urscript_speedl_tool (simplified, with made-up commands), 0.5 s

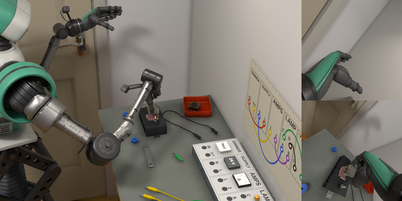R -4 1150 1611, 16 99 2, -22 2 98, 23, tips 16 20 124, 15 71 125, 6 45 63, -10 43 56, -22 41 51. L -145 879 1840, 98 8 -20, -21 27 -94, 96, tips 15 12 123, 21 -106 124, 4 -106 125, -13 -107 122, -28 -104 102. Camera 1242, 0 57 82, 100 0 0

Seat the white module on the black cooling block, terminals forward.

right: speedl(in_tool([0.005, 0.005, 0.019, 0.00, -0.13, 0.02]), a=5)
right: rq_move(236)
right: set_thumb([0.000, 0.000, 0.000])
right: set_index([0.000, 0.000, 0.000])
right: set_middle([0.000, 0.000, 0.000])
right: set_ring([0.000, 0.000, 0.000])
right: set_little([0.000, 0.000, 0.000])
left: speedl(in_tool([0.000, 0.000, 0.000, 0.00, 0.00, 0.00]), a=5)
left: rq_move(0)
left: set_thumb([0.000, 0.000, 0.000])
left: set_index([0.000, 0.000, 0.000])
left: set_middle([0.000, 0.000, 0.000])
left: set_ring([0.000, 0.000, 0.000])
left: set_little([0.000, 0.000, 0.000])
